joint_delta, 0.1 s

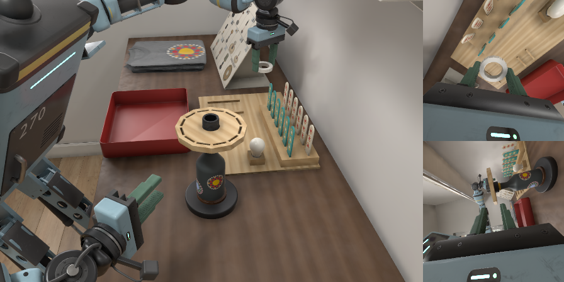R joints 77 77 -71 123 3 30 -26, 434 -175 230, 28 96 -1, 0 -1 -100, 30. L joints 131 54 -104 74 99 -90 -24, 581 430 210, 0 0 -100, -68 -73 0, 57. Torso joints 398. Base. Camera 633 -608 695, -16 78 -61, 98 20 -1

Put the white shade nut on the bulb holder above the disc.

R498499499498501501498500 L510488513577509493685494 T501 B500500500
